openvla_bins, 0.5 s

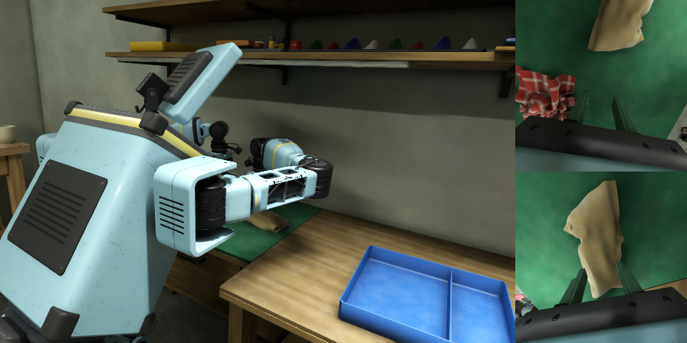R 9 115 1227, -5 96 27, 64 -18 75, 53. L -153 39 1349, -1 97 23, -57 19 -80, 41. Base. Camera 513, 5 -96 -27

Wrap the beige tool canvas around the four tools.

165 121 111 131 124 131 101 163 141 117 127 131 129 95 128 128 128
